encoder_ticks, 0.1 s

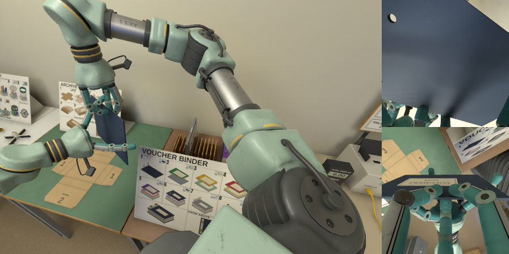R joints 106 36 -84 86 -128 134 37, 535 -218 433, 0 0 -100, -83 56 0, 7, tips 0 -13 147, 13 7 147, -6 4 142. L joints 80 10 -92 76 -29 31 62, 531 -224 359, -5 -98 -18, 47 14 -87, 142, tips 0 103 131, 91 -52 132, -91 -52 132. Torso joints 479. Base. Head -49 40. Camera 84 -65 724, 50 -57 -65, -75 -66 0
3249,2461,1093,3026,593,3570,2466,7,0,-13,147,13,7,147,-6,4,142,2953,2161,1007,2909,1720,2399,2757,142,0,103,131,91,-52,132,-91,-52,132,479,0,0,2048,1492,2507

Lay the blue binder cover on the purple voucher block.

3249,2461,1094,3026,593,3569,2466,0,0,-8,144,3,11,144,7,-5,133,2953,2161,1007,2910,1720,2398,2757,142,0,92,140,80,-46,140,-89,-51,133,479,0,0,2048,1492,2507
